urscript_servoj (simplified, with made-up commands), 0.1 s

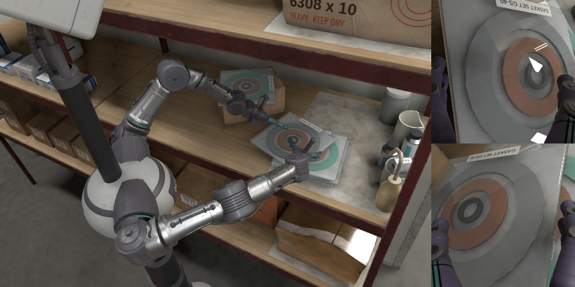R joints 102 -2 43 39 22 -29 34, 539 58 1205, 48 76 -45, 70 -64 -32, 83, tips 0 -50 96, 8 49 97, -8 49 97. L joints 138 12 7 95 -27 5 130, 498 183 1211, 75 -15 -64, 18 -89 42, 83, tips 0 50 96, 8 -49 97, -8 -49 97. Torso joints 518. Camera 172 -671 2033, 9 71 -70, 97 -23 -11
right: servoj([1.7771, -0.0320, 0.7471, 0.6844, 0.3889, -0.4979, 0.5878])
right: rq_move(0)
right: set_thumb([0.000, -0.050, 0.096])
right: set_index([0.008, 0.049, 0.097])
right: set_middle([-0.008, 0.049, 0.097])
left: servoj([2.4172, 0.2133, 0.1150, 1.6566, -0.4693, 0.0792, 2.2713])
left: rq_move(0)
left: set_thumb([0.000, 0.050, 0.096])
left: set_index([0.008, -0.049, 0.097])
left: set_middle([-0.008, -0.049, 0.097])
set_torso([0.518])

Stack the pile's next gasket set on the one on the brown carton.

right: servoj([1.7862, -0.0454, 0.7487, 0.7063, 0.3926, -0.4700, 0.5938])
left: servoj([2.4039, 0.1812, 0.1229, 1.6323, -0.4484, 0.0712, 2.2807])
left: set_index([0.008, -0.048, 0.097])
